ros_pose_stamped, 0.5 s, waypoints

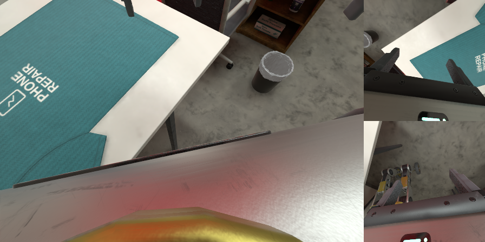R 283 -371 1076, 0 0 -100, 0 -100 0, 110. L 403 -45 1042, 0 0 -100, 0 100 0, 110. Base. Head -12 69. Camera 96 -12 1254, 35 -8 -93, -21 -98 0
right_pose: {position: {x: 0.2829, y: -0.3707, z: 1.0755}, orientation: {x: 1.000, y: 0.000, z: -0.001, w: 0.000}}
right_gripper: {position: 0.1100}
left_pose: {position: {x: 0.4027, y: -0.0448, z: 1.0424}, orientation: {x: 0.000, y: -1.000, z: 0.000, w: 0.002}}
left_gripper: {position: 0.1100}
base: {forward: 0.0000, left: 0.0000, turn_left: 0.000}
head: {pan: -0.210, tilt: 1.200}

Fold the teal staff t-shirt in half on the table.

right_pose: {position: {x: 0.2813, y: -0.3712, z: 1.0761}, orientation: {x: 1.000, y: 0.000, z: 0.000, w: 0.000}}
left_pose: {position: {x: 0.4010, y: -0.0449, z: 1.0432}, orientation: {x: 0.000, y: -1.000, z: 0.000, w: 0.000}}
base: {forward: 0.0063, left: 0.0000, turn_left: 0.048}
head: {pan: -0.208, tilt: 1.199}
